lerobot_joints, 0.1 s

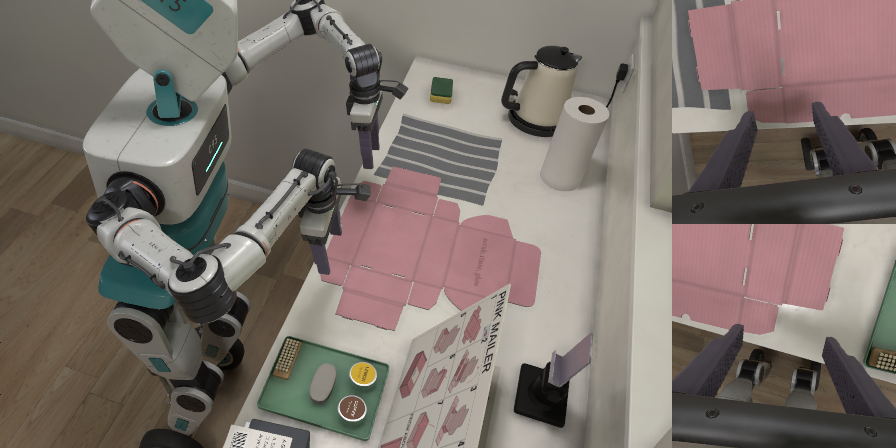R joints 111 38 -92 111 106 -83 75, 424 -95 164, 11 17 -98, -3 -98 -17, 88. L joints 113 52 -95 110 100 -93 55, 455 234 162, 15 0 -99, -4 -100 -1, 62. Torso joints 387. Base. Camera 586 -985 1179, -12 68 -72, 98 21 4
{"right_j1.pos": 111.2, "right_j2.pos": 38.2, "right_j3.pos": -92.3, "right_j4.pos": 110.7, "right_j5.pos": 106.0, "right_j6.pos": -83.2, "right_j7.pos": 75.3, "right_grip.pos": 69, "left_j1.pos": 112.6, "left_j2.pos": 52.2, "left_j3.pos": -95.3, "left_j4.pos": 109.6, "left_j5.pos": 99.6, "left_j6.pos": -92.6, "left_j7.pos": 55.1, "left_grip.pos": 48, "t1.pos": 387.3, "forward.pos": 0.0, "left.pos": 0.0, "turn_left.pos": 0.0}

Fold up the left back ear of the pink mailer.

{"right_j1.pos": 107.8, "right_j2.pos": 32.2, "right_j3.pos": -93.4, "right_j4.pos": 101.2, "right_j5.pos": 105.8, "right_j6.pos": -78.4, "right_j7.pos": 72.2, "right_grip.pos": 38, "left_j1.pos": 109.5, "left_j2.pos": 49.2, "left_j3.pos": -96.2, "left_j4.pos": 99.6, "left_j5.pos": 97.1, "left_j6.pos": -90.7, "left_j7.pos": 47.1, "left_grip.pos": 35, "t1.pos": 386.9, "forward.pos": 0.0, "left.pos": 0.0, "turn_left.pos": 0.0}
